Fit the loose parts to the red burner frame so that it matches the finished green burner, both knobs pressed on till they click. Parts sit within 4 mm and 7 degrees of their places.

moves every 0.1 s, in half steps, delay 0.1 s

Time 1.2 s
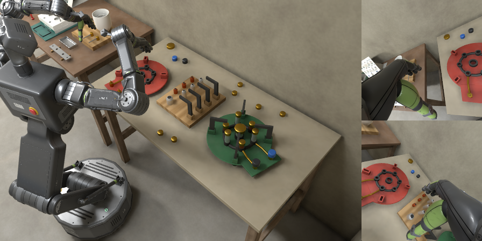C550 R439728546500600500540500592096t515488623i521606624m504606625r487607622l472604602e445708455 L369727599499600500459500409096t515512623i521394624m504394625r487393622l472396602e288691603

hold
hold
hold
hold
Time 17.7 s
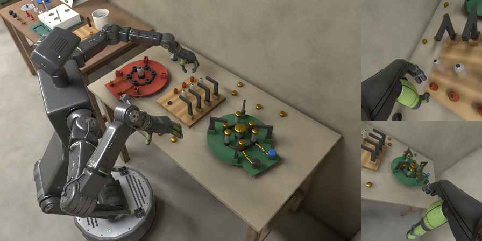C550 R471732431500600500592500540096t515488623i521606624m504606625r487607622l472604602e412714361 L498791589499600499400499492029t515475624i524431625m506431625r490460567l478461560e400733602

hold
hold
hold
hold
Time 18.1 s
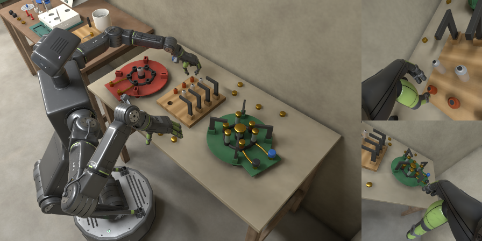C550 R471732431500600500592500540096t515488623i521606624m504606625r487607622l472604602e412714361 L501794589500600500401500489029t515475624i523431625m506431625r490460567l478461560e402735600

hold
L498516501
L498530501
L498536501
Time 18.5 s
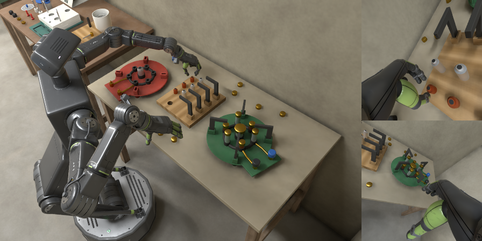C550 R471732431500600500592500540096t515488623i521606624m504606625r487607622l472604602e412714361 L500796589500600500401500489029t515475624i523431625m506431625r490460567l478461560e402736600

L498534501t500497500i500504500m500504500
L497534500
L499530498i500504500m500504500
L500518500t500497500i500504500m500504500
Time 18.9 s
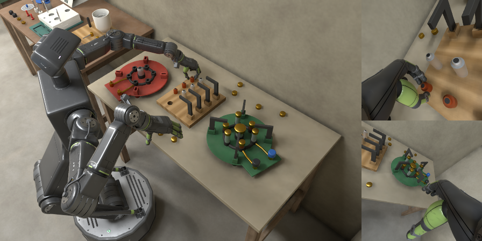C550 R471732431500600500592500540096t515488623i521606624m504606625r487607622l472604602e412714361 L500803589500600500401500489023t515473624i523434625m506434625r490460567l478461560e402740600

Li500504500m500504500
L498502501t500497500i500505500m500504500
Lt500502500i500499500m500505500
Lt500495499i500502499m500502499r500500499l501500499
Lt501485496i499507497m499505497r500500497l501500498
